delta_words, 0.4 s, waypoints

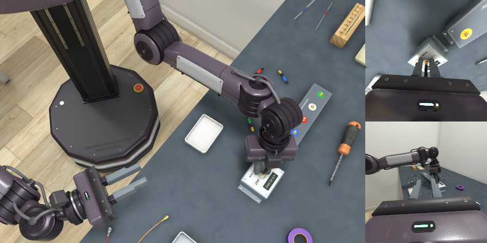R -92 674 166, 89 0 46, 46 -12 -88, 24. L 205 815 217, 1 96 -27, 100 0 3, 17. Camera 869, 0 92 40, 100 0 0

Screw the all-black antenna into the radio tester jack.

R right 0 L left 8 down 1 near 4 ccw 52
